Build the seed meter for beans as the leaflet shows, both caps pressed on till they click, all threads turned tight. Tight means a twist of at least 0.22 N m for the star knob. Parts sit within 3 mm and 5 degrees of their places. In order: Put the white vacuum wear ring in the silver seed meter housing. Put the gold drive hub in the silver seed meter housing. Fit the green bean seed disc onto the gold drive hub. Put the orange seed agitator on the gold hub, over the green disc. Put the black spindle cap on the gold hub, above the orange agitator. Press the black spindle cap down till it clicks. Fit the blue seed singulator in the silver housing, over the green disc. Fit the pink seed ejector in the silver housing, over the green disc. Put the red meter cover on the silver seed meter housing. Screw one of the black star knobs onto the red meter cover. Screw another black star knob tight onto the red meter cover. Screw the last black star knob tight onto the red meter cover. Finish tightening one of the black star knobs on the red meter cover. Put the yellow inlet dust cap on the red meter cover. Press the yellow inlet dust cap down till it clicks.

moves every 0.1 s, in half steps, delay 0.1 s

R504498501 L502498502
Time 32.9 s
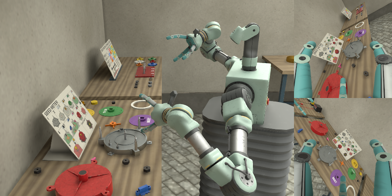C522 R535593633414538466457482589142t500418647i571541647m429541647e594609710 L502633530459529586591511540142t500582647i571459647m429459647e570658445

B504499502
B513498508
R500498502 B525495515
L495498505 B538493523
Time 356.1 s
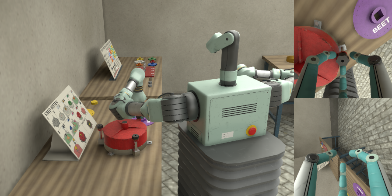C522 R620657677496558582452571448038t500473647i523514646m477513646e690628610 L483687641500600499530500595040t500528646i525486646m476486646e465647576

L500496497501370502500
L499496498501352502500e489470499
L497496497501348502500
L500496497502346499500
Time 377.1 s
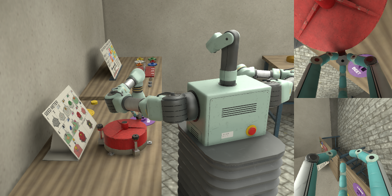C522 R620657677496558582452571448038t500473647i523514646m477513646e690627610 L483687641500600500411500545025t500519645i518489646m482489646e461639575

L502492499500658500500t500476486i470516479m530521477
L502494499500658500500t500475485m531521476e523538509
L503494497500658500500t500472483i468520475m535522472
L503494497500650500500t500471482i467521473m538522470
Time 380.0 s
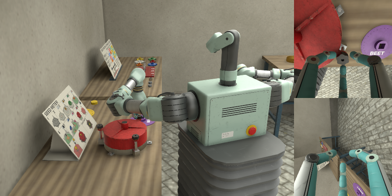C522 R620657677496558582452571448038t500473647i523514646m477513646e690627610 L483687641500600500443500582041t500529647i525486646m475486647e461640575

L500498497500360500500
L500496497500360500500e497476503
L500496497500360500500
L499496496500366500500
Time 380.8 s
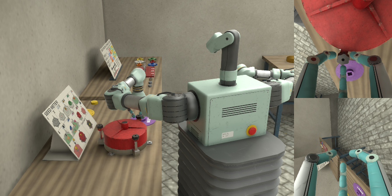C522 R620657677496558582452571448038t500473647i523514646m477513646e690627610 L483687641500600500404500473041t500529647i525486646m475486647e459633575

Lt500487500i490506501m511506500
Lt500487500i490506500m511506500
Lt500498499i496502499m503502499
Lt500488493i485509490m514508491
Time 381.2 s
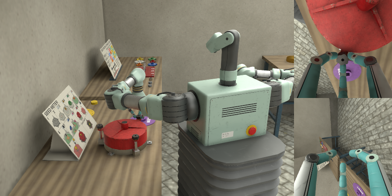C522 R620657677496558582452571448038t500473647i523514646m477513646e690627610 L483687641500600500404500470029t500522649i520488648m481489648e459633574

Lt500477485i472517479m527516479
L500496497500508500500t500477487i473516481m527515481
L500494497500540500500t500475486i471518479m529516480
L500494497502578499500t500473484i469520476m532517476
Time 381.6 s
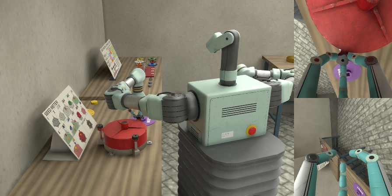C522 R620657677496558582452571448038t500473647i523514646m477513646e690627610 L483687641500600499404500472026t500521646i518488646m482491646e459634574

L502494499502610499500t500470481i467523472m535518472
L502494499502620499500m536517472
L502492499501596502500t500471482
Li469525473m537516472
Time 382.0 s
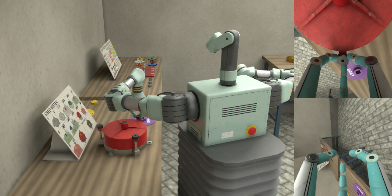C522 R620657677496558582452571448038t500473647i523514646m477513646e690627610 L483687641500600500402501521026t500520645i516486645m480492646e460637574

L503492500i471527473m539515471
hold
Li473529474m540513472
hold
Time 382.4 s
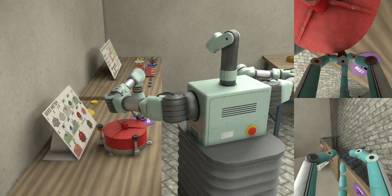C522 R620657677496558582452571448038t500473647i523514646m477513646e690627610 L482687641500600500407500538026t500520645i514485645m479493646e460638574

Lt500478488i476522481m531514481
Lt500492497i492509496m512504496
Lt500501500i500499500m499500500
Lt500502500i502499500m499499500
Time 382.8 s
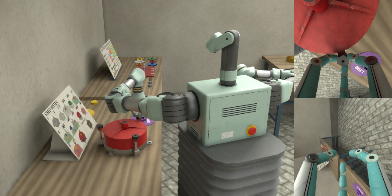C522 R620657677496558582452571448038t500473647i523514646m477513646e690627610 L483687641500600500408500538029t500522646i515485646m477493646e460638574

Lt500503499i502499499m498499499
Lt500503499i503499499m497498499
Lt500508500i509499500m495494500
Li510499501m496494501
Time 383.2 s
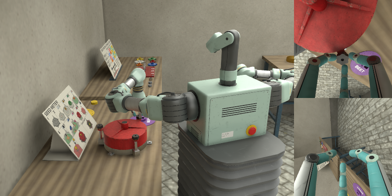C522 R620657677496558582452571448038t500473647i523514646m477513646e690627610 L483687641500600500408500539038t500527646i520483646m475490646e460637575

Lt500505501i508501501m498495501
Li503501501m499497501
L499496496i501501500
L500482497
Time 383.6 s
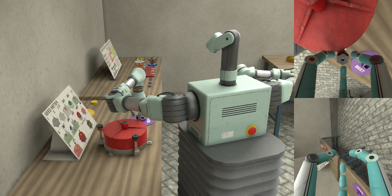C522 R620657677496558582452571448038t500473647i523514646m477513646e690627610 L483687641500600500408500539048t500532646i528483647m473485647e460637575

L500464497m500499500
L499438498
L497424497
L499436496
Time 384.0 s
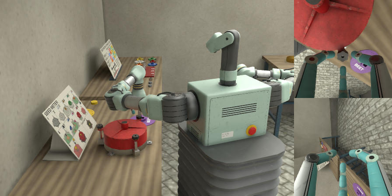C522 R620657677496558582452571448038t500473647i523514646m477513646e690627610 L483680641500600500408500539048t500532647i527484646m473484647e460633575

L499458496
hold
hold
hold
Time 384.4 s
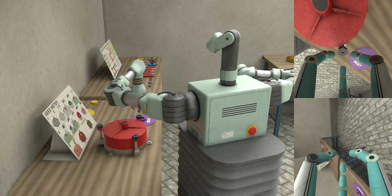C522 R620657677496558582452571448038t500473647i523514646m477513646e690627610 L483675641500600500408500539048t500532647i527484646m473484647e460629575

hold
L488494489513488503500
L476488481525476505500
L456484469542458509500e440524428
L444480461554446512500e430530407
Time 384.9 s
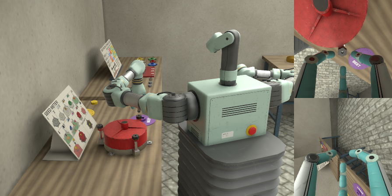C522 R620658678496558582452571448038t500473647i523514646m477513646e690627610 L481675640498600506406496533048t500532647i527484646m473484647e455630570

L433480454564438511500
L430482454570434509500
L429486452575434508500
L429488452575436505500
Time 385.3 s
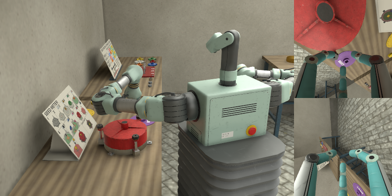C522 R620657677496557582452571448038t500473647i523514646m477513646e690627610 L471672635485593535401485499048t500532647i527484646m473484647e444635553

L426490452572436502500
L422492450567436496500
L418494451541432481500
L413496453513432463500
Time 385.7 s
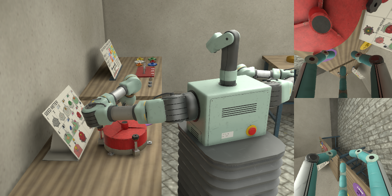C522 R620657677496558582452571448038t500473647i523514646m477513646e690627610 L459671629468575558408491461048t500532647i527484646m473484647e438641536

L413500458486432449500
L417504463470434442500
L421508465460436440500
L425512464457436439500
